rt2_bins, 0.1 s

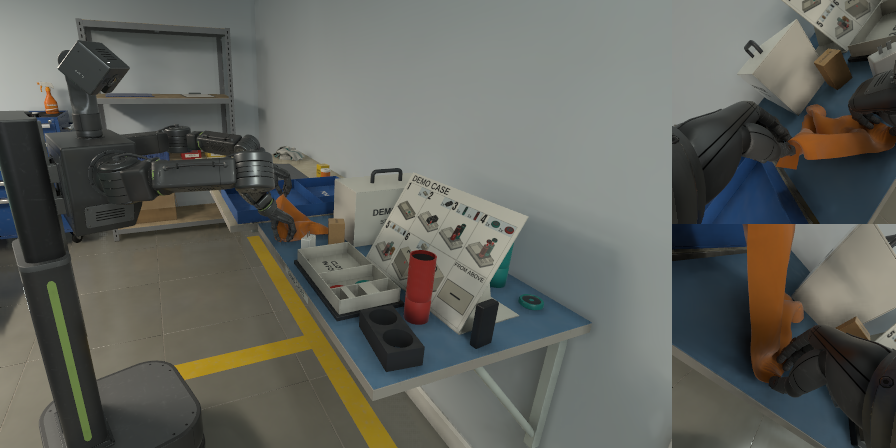R 539 -178 813, 0 0 -100, 96 -29 1, 18, tips 13 24 105, 17 57 106, 4 53 105, -10 49 103, -23 52 91. L 606 -77 928, 11 -8 -99, -79 59 -14, 0, tips 13 -35 105, 17 -47 105, 4 -45 107, -10 -40 103, -23 -41 92. Base. Camera -160 -1262 1357, 61 71 -36, 77 -64 3

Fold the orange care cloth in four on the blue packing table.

0 128 128 128 128 128 128 222 128 129 128 128 130 128 128 127 128 128 127 128 128 127 128 128 128 128 128 128 128 255 128 128 128 128 128 128 128 128 128 128 128 128 128 128 128 128 128 128
